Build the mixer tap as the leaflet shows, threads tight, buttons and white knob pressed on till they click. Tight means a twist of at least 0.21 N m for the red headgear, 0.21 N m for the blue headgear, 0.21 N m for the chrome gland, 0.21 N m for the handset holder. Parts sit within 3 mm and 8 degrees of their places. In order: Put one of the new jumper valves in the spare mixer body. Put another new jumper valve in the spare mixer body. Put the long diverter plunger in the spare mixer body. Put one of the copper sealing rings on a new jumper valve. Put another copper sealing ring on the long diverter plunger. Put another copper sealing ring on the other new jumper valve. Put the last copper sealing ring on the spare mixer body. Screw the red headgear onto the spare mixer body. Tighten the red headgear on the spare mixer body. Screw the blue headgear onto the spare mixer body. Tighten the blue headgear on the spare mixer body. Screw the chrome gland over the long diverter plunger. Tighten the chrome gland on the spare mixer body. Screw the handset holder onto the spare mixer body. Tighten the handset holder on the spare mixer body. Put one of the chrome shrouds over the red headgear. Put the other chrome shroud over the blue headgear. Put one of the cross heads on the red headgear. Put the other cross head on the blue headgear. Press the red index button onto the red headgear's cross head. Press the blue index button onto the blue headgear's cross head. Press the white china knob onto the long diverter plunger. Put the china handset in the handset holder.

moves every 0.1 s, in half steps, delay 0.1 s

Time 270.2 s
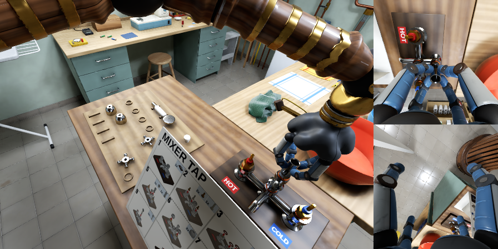C546 R569562157500600500459500591196t500390679i609500679m500609679r391500679e503497237 L574605315500600500518500598023t500520679i520500679m500478678r478501678e474508333

L497498495500594500500
L497496495500592500500
L495498496500592500500
L495498496500594500500e502534503
L495498496500594500500e500540504
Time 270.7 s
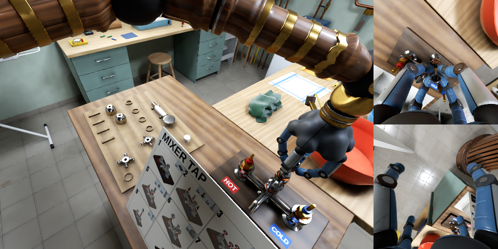C546 R569562157500600500459500591196t500390679i609500679m500609679r391500679e503497237 L574605315500600501589499546022t500520679i520500679m500478678r478501678e473512334

L495498496500594500500
L495498496500594500500
L495498496501594502500
L495498496501594502500
L495498499500594500500
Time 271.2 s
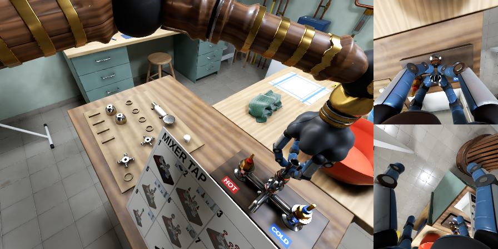C546 R569562157500600500459500591196t500390679i609500679m500609679r391500679e503497237 L574605315501600500590499457022t500520679i521500679m500478678r478501678e472517336

L495498499500592500500
L495498499501592502500
L495498499501594502500
L495498499501594502500
L496498500501594502500
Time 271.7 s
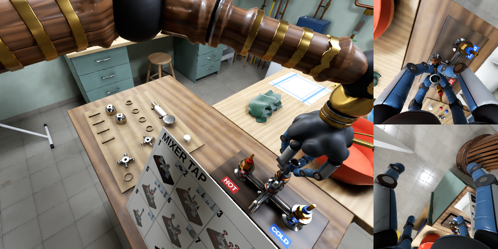C546 R569562157500600500459500591196t500390679i609500679m500609679r391500679e503497237 L574605315501600500521500402022t500520679i521500679m500478678r479500678e472519336

L496498500500594500500
L496498500500592500500
L496498500501592502500
L497498499501594502500
L497498499500594500500i486500493m499513494r511501495
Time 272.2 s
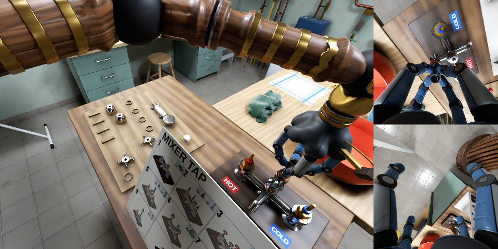C546 R569562157500600500459500591196t500390679i609500679m500609679r391500679e503497237 L574605315500600499436500423022t500519679i521500679m500478678r479500678e472521337

L497498499502594499500
L498498501503594501500
L498498501501580502500
L497498499500544500500
hold
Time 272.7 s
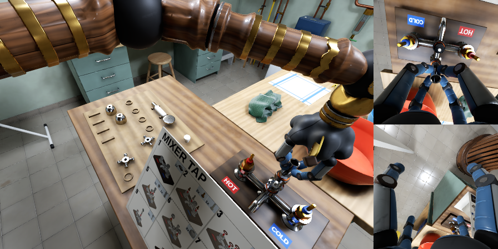C546 R569562157500600500459500591196t500390679i609500679m500609679r391500679e503497237 L574605315500600500400500500022t500519679i520499679m500477679r478501678e472522336

hold
Lt500491495i488501493m500512494
L499498498500490500500t500496498i494500497m500505498r505500498
L499498498500458500500t500501500i501500500m500499500r499500500
L499498498500424500500t500501500
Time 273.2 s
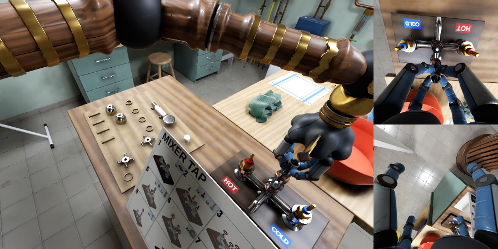C546 R569562157500600500459500591196t500390679i609500679m500609679r391500679e503497237 L574605315500600500400500503023t500520679i521500679m500477679r478500679e472522337

L499498498500412500500t500501500i501499500m499498500r498501500
L499498498500410500500t500502500i502499500m499498500r497500500
L499496498500410500500t500504500i503499500m500496500r496500500
L496496498502410499500t500506499i505500499r496500500
L496498498502410499500t500504499i503501499m500499500r498500500
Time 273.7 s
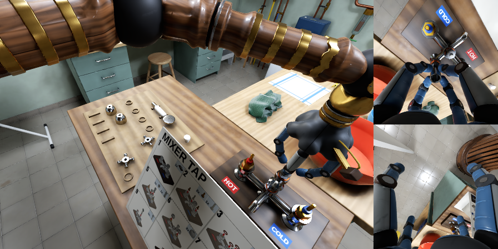C546 R569562157500600500459500591196t500390679i609500679m500609679r391500679e503497237 L574605315500600499429499429030t500523680i524499679m500474679r475500679e472521336

L499498498500410500500
L499498498499410498500
L498498497499410498500
L496498498500410500500
L496498498500410500500
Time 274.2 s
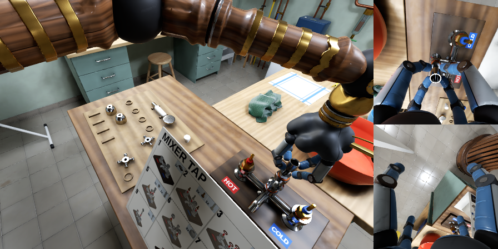C546 R569562157500600500459500591196t500390679i609500679m500609679r391500679e503497237 L574605315501600500510500400035t500527679i527500678m500473679r473500679e472520336

L498498497500412500500
L499496498500412500500
L499496498500410500500
L499498498500410500500
L498498497502410499500
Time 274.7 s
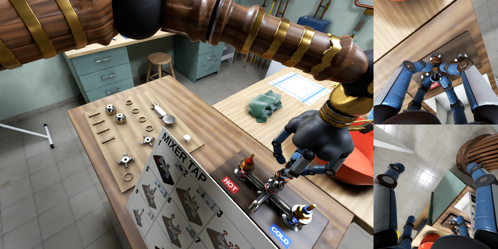C546 R569562157500600500459500591196t500390679i609500679m500609679r391500679e503497237 L574605315500600500583500444035t500527679i527500678m500473679r473500679e472518336

L498498497502410499500
L498498497500410500500
L497498499500410500500e512494488
L497498499500408500500
L499496498499406498500
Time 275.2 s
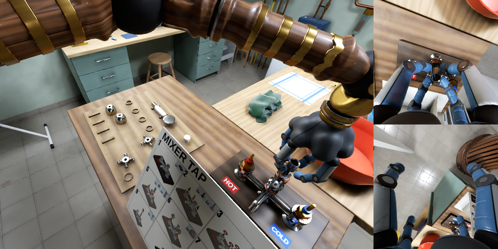C546 R569562157500600500459500591196t500390679i609500679m500609679r391500679e503497237 L574606315500600500596500528035t500527679i527500678m500473679r473500679e473515335

L499498498500406500500
L496498498500406500500
L498496497500406500500
L499496498500406500500
L499498498500406500500
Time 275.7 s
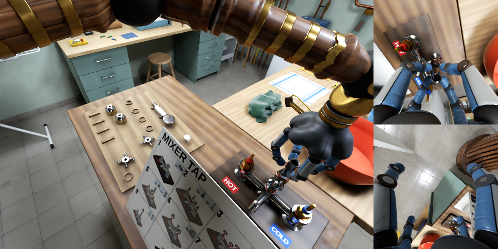C546 R569562157500600500459500591196t500390679i609500679m500609679r391500679e503497237 L574605315500600500535500594035t500527679i527500678m500473679r473500679e473512334

L499498498500408500500
L498498497500408500500
L498498497500406500500e510482482
L498496497500406500500
L499496498500406500500
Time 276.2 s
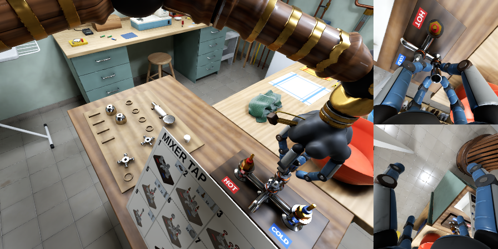C546 R569562157500600500459500591196t500390679i609500679m500609679r391500679e503497237 L574606315500600500447500585035t500527679i527500678m500473679r473500679e474507332

L497498499500432500500
L497498499500472500500
L499496498500494500500
hold
L498498497
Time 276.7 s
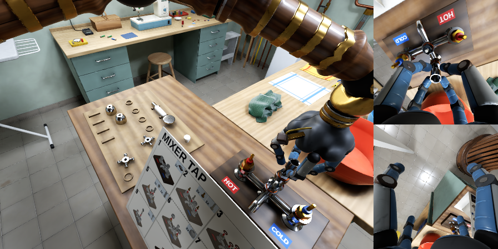C546 R569562157500600500459500591196t500390679i609500679m500609679r391500679e503497237 L574605315500600500413500549035t500527679i527500678m500473679r473500679e475504331

hold
Lm500501500
L497498499500502500500t500495500i496500500m500505500r504500500
L497498499500504500500
L499498498500506500500t500495500i496500500m500505500r505500500
L498498497500508500500t500495500i496500500r505500500
L498498497500532500500t500501500i496500500m500500499r505500500
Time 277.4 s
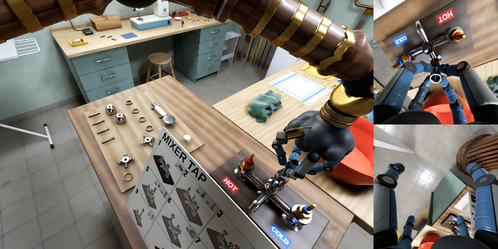C546 R569562157500600500459500591196t500390679i609500679m500609679r391500679e503497237 L574605315500600500415500552026t500523679i524500679m500477679r477500679e475504331

L498498497500568500500t500501500i495500500r500499500
L496500498500590500500t500496498i497500498m501506497r505499497
L497500499502594499500t500492497i493500496m501511496r510499495
L499498498502594499500t500489496i488501493m501515494r515499493
L498498497500594500500t500490495i487501493m500514493r515499492
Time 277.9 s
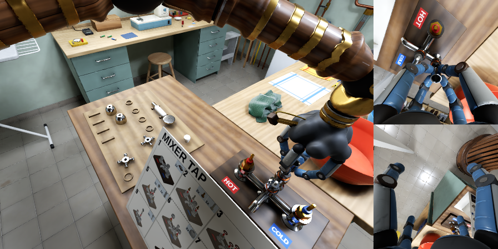C546 R569562157500600500459500591196t500390679i609500679m500609679r391500679e503497237 L574605315500600500462500593023t500521679i521499679m500479678r478501679e474507332

L496498498500594500500r514499493
L496498498500592500500i488500493m499514493
L498498497500592500500
L498498497500594500500
L498498497502594499500e504532502
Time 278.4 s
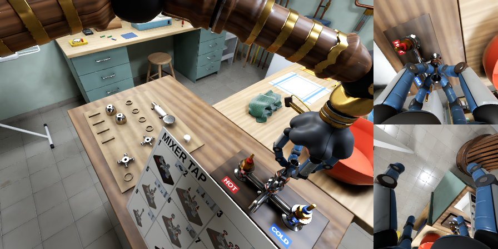C546 R569562157500600500459500591196t500390679i609500679m500609679r391500679e503497237 L574605315500600500550500587022t500521679i520500678m500480678r479501679e473511334

L498498497502594499500
L498498497500594500500e504532500
L498498497500594500500
L498498497500594500500
L498498497500594500500
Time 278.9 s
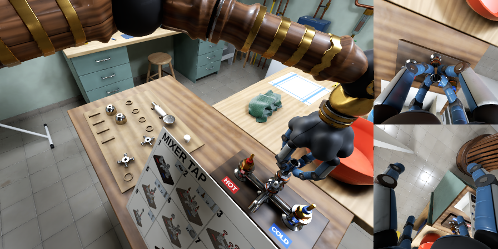C546 R569562157500600500459500591196t500390679i609500679m500609679r391500679e503497237 L574606315501600500599499513022t500521679i521500678m500480678r479501679e472517336

L498498497500594500500
L498498497500594500500
L498498497502594499500
L498498497502594499500i489500494r513500493
L496498498500592500500
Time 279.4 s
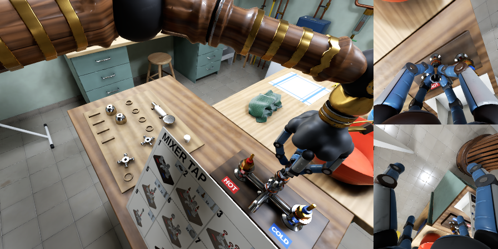C546 R569562157500600500459500591196t500390679i609500679m500609679r391500679e503497237 L574606315500600500576500435022t500521679i521500678m501479678r479501679e472519336

L496498498500592500500
L496498498500594500500
L496498498500594500500m498515492r512500494
L498498497500594500500
L498498497500594500500
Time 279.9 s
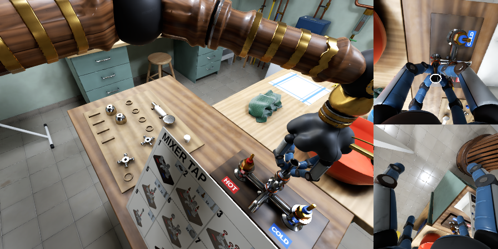C546 R569562157500600500459500591196t500390679i609500679m500609679r391500679e503497237 L574606315501600500487500401022t500521679i521500678m501479679r479501679e472521337

L496498498500594500500
L496498498500594500500
L496498498501594502500
L496498498503594501500
L496498498500594500500
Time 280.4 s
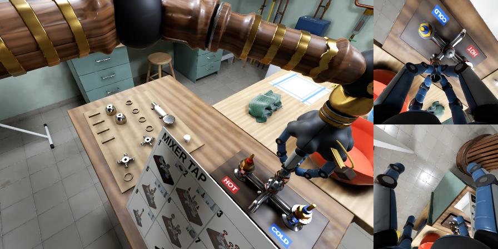C546 R569562157500600500459500591196t500390679i609500679m500609679r391500679e503497237 L574606315500600500413500451022t500521679i521499678m500479679r479501679e472522336

L496498498500584500500
L496498498500548500500
L496498498500514500500t501490495i490500495
hold
hold
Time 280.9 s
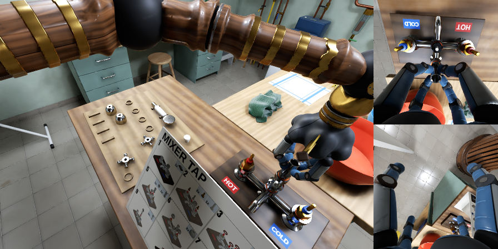C546 R569562157500600500459500591196t500390679i609500679m500609679r391500679e503497237 L574606315500600500400500507022t500521679i521499678m500479679r479501679e472523337

L497498499500496500500t501493497i493500497m499511494r509500496
L497498499500488500500t500498499i498500499m500503498r503500499
L496498498500458500500t500501500i501500500m500499500r499500500
L496498498500424500500t500501500i501500500m499499500r499500500
L499498498500410500500t500502500i502500500m499499500r498501500
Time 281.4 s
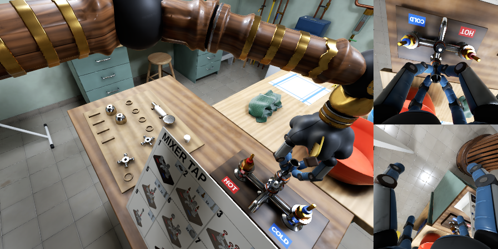C546 R569562157500600500459500591196t500390679i609500679m500609679r391500679e503497237 L574606315500600500400500492024t500521679i522499678m501478679r478500679e472523337

L499496498500410500500t500503500i502500500m499499500r498501500
L497496499500410500500t500505499i504500499m499497499r496501499
L496498498500410500500t500503500i502500500
L498498497500410500500t500502500i502500500m500497500r497500500
L499498498500410500500r499499500
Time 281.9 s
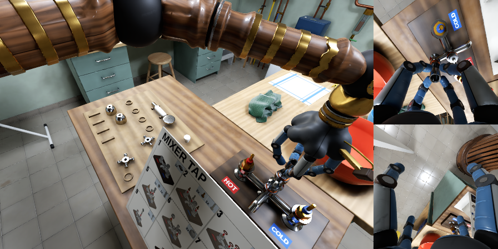C546 R569562157500600500459500591196t500390679i609500679m500609679r391500679e503497237 L574606315500600500450500413033t500526679i526499678m500474678r473501679e472522336

L499496498500410500500i501500500
L499496498499410498500
L498498497499410498500
L496498498500410500500
L496498498500410500500
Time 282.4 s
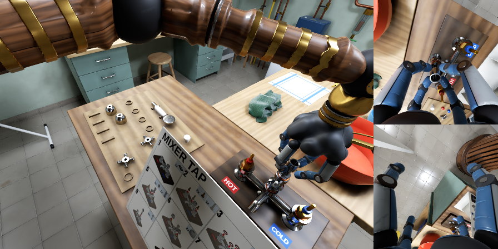C546 R569562157500600500459500591196t500390679i609500679m500609679r391500679e503497237 L574606315500600499535499406034t500527679i527499678m500473679r473500679e472520336

L499498498500410500500
L499498498500412500500
L499496498500412500500
L499496498502410499500
L498498497502410499500
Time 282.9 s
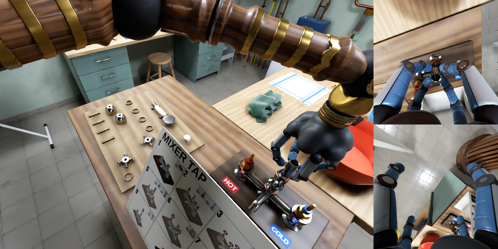C546 R569562157500600500459500591196t500390679i609500679m500609679r391500679e503497237 L574606315500600500591499459034t500527679i527499678m500473679r473500679e472518336

L496498498500410500500
L496498498500410500500e510494489
L499498498500410500500
L499498498500410500500
L499496498500408500500
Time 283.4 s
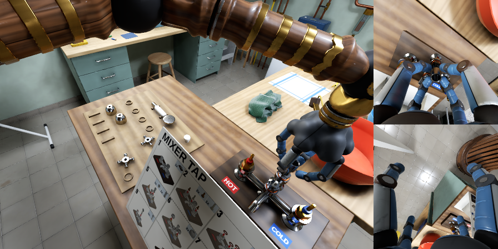C546 R569562157500600500459500591196t500390679i609500679m500609679r391500679e503497237 L574606315500600500585499552034t500527679i527499678m500473679r473500679e473515335

L497496499500406500500
L496498498500406500500
L498498497500406500500
L499496498500406500500
L499498498500406500500
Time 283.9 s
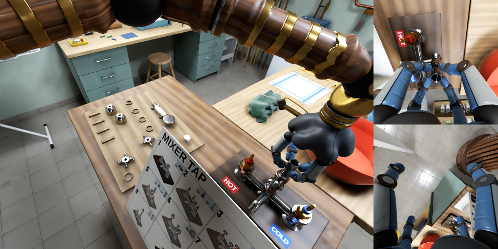C546 R569562157500600500459500591196t500390679i609500679m500609679r391500679e503497237 L574605315500600501510499599034t500527679i527499678m500473679r473500679e473512334

L498498497500406500500
L498498497500406500500e512480481
L498498497500406500500
L499496498500406500500
L497496499500428500500
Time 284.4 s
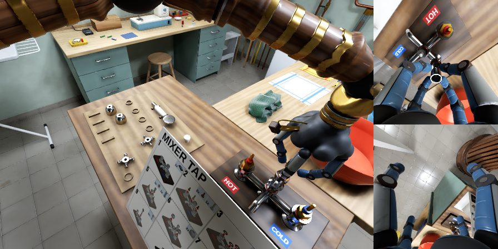C546 R569562157500600500459500591196t500390679i609500679m500609679r391500679e503497237 L574606315500600500427499568034t500527679i527499678m500473679r473500679e474506332

L497498499500468500500
hold
hold
hold
L496496498500502500500t500495500i496501500m500505500r505500500
L496496498500504500500
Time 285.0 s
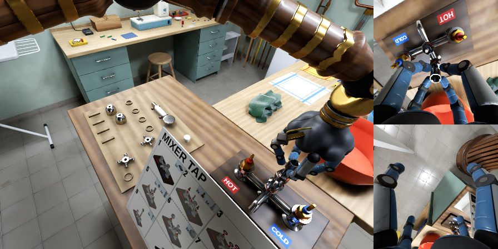C546 R569562157500600500459500591196t500390679i609500679m500609679r391500679e503497237 L574606315500600500413500550034t500527679i527499678m500473679r473500679e475505331

L499498498500508500500t500495500m500505500r505500500
L499500498500516500500t500495500i496500500m500502500r505500500
L498498497500546500500t500500501i496500501m501500500r500499500
L496498498502578499500t500499499i501500500m500502499r502499499
L498500497502592499500t500496497i496500497m500507496r507499496
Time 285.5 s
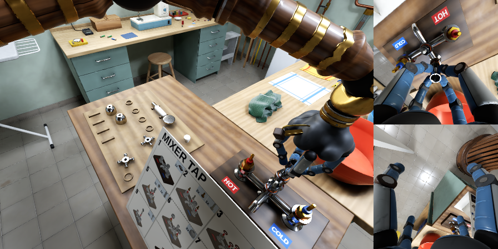C546 R569562157500600500459500591196t500390679i609500679m500609679r391500679e503497237 L574605315499600500424500565026t500522680i522500679m500476679r477501680e474506331

L499500498500594500500t500492496i492500495m500512494r513499494
L499498498500594500500t500490495i488500494m501514493r516499492
L498498497500594500500
L498498497500594500500r514499493
L498496497500594500500i490500495
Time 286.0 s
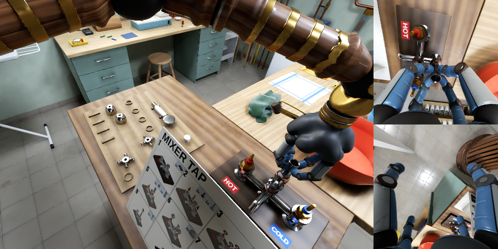C546 R569562157500600500459500591196t500390679i609500679m500609679r391500679e503497237 L574606315500600500505500600022t500520678i520500677m500479678r479501679e473510333

L497498495500594500500e498550508
L496498498502594499500e500566512
L496496498500594500500
L496498498500594500500
L495498496500592500500
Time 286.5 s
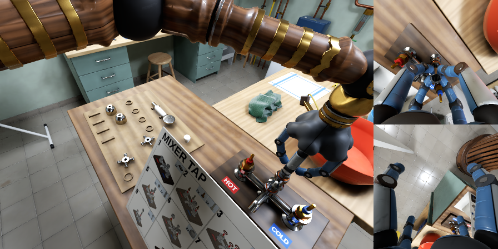C546 R569562157500600500459500591196t500390679i609500679m500609679r391500679e504497237 L574606315500600500583500556022t500520678i520500678m500479678r479501679e472519336

L495498496500590500500
L496498498500590500500
L496498498500590500500m499512494
L496498498500590500500
L496498498502590499500
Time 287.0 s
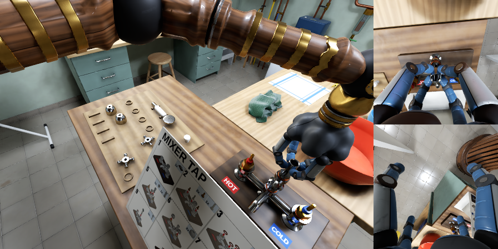C546 R569562157500600500459500591196t500390679i609500679m500609679r391500679e503497237 L574606315501600500598499480022t500520678i521500678m500479678r479501679e472521337

L496498498502590499500
L496498498500588500500
L496498498500588500500
L496498498500590500500
L496498498501590502500
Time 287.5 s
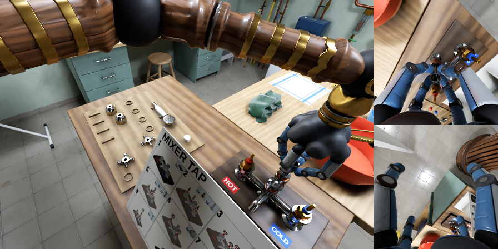C546 R569562157500600500459500591196t500390679i609500679m500609679r391500679e503497237 L574606315501600499548499412022t500520678i521500678m500479678r479501679e471522337

L497498499501590502500
L497498499500590500500
L496498498500590500500
L497498499502590499500
L497498499502592499500
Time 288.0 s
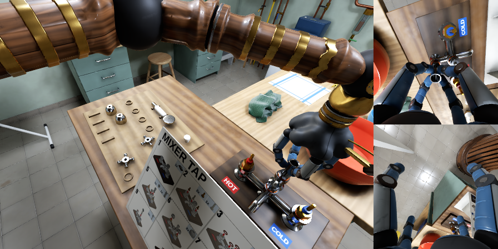C546 R569562157500600500459500591196t500390679i609500679m500609679r391500679e503497237 L574606315500600499462499407022t500520678i521500678m500479678r479501679e472523337

L497496499500594500500
L497498499500594500500
L497498499500594500500
L497496499501590502500
L499498498501556502500
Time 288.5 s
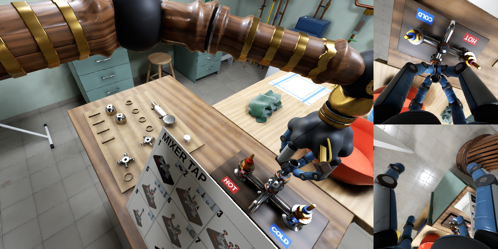C546 R569562157500600500459500591196t500390679i609500679m500609679r391500679e503497237 L574606315500600499402500482022t500520678i521500678m500478678r479500679e472524337

L498498497502520499500
hold
hold
hold
L497496499500496500500t500495498i494501497m500507497r508500496
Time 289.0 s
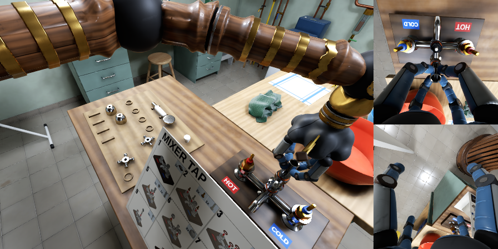C546 R569562157500600500459500591196t500390679i609500679m500609679r391500679e503497237 L574606315500600500400500507022t500520678i521500678m500478678r479500679e472524337

L497496499500488500500t500499500i499500500m500501500r501500500
L499498498500456500500t500501500i501500500m500499500r499500500
L499498498500422500500t500501500i501499500m499499500r499500500
L499498498500410500500t500502499i502499499m499498499r498500499
L498498497500410500500t500502499i502499499m499498499r497501499e508512493
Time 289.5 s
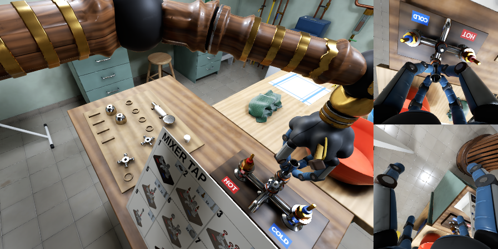C546 R569562157500600500459500591196t500390679i609500679m500609679r391500679e503497237 L574606315500600500403500474026t500522679i523500678m500477679r477500679e472523336

L498498497500410500500t500504499i503499499m500496499r496500499
L497498499499410498500m500498500r497500500
L497496499499410498500t500503501i502500501m500498501r498500501
L496498498500410500500
L498498497500412500500i501501501
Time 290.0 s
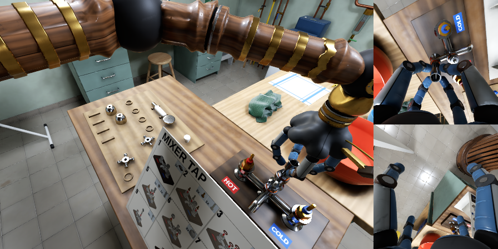C546 R569562157500600500459500591196t500390679i609500679m500609679r391500679e503497237 L574606315500600499459499409034t500526678i526499678m500473678r474500678e471524337

L499498498500412500500
L499498498500410500500
L498498497500410500500
L496496498500410500500
L496496498500410500500
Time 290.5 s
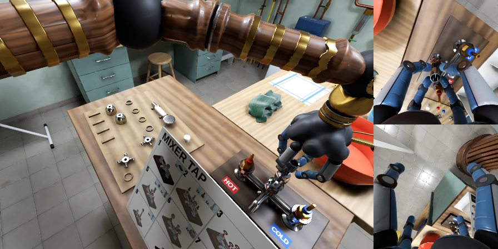C546 R569562157500600500459500591196t500390679i609500679m500609679r391500679e503497237 L574606315500600499544499410035t500527679i527500678m500473679r473500679e472523337

L499498498500412500500
L499498498500412500500
L498496497500410500500
L498496497502410499500
L499498498502410499500
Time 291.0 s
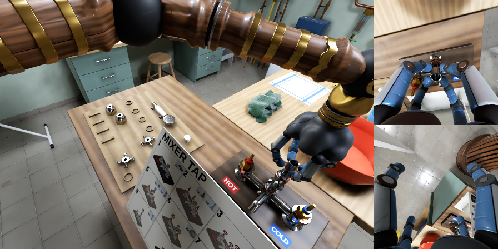C546 R569562157500600500459500591196t500390679i609500679m500609679r391500679e503497237 L574605315500600499597500476035t500527679i527500678m500473679r473500679e472521337

L499498498500410500500
L496498498500410500500
L496498498500410500500
L499498498500410500500
L499498498500408500500
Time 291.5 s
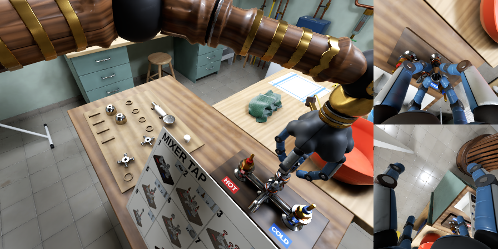C546 R569562157500600500459500591196t500390679i609500679m500609679r391500679e503497237 L574606315501600500580499560035t500527679i527500678m500473679r473500679e472519336

L498496497500406500500
L498496497500406500500
L499496498500406500500
L499498498500406500500e511478484
L498498497500406500500
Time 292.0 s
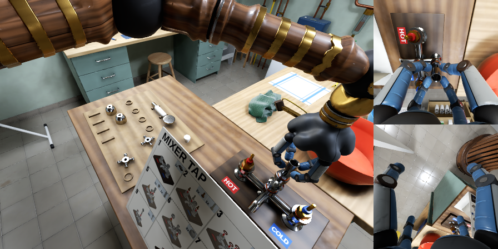C546 R569562157500600500459500591196t500390679i609500679m500609679r391500679e503497237 L574605315500600501502499600035t500527679i527500678m500473679r473500679e472517336

L499496498500406500500
L497498499500406500500e510474482
L497498499500408500500e516454472
L498494497500432500500e518460471
L498494497500470500500
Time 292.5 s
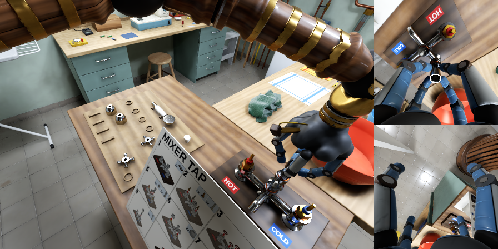C546 R569562157500600500459500591196t500390679i609500679m500609679r391500679e503497237 L574606315500600500422499562035t500527679i527500678m500473679r473500679e474506332

hold
L497500499
hold
hold
hold
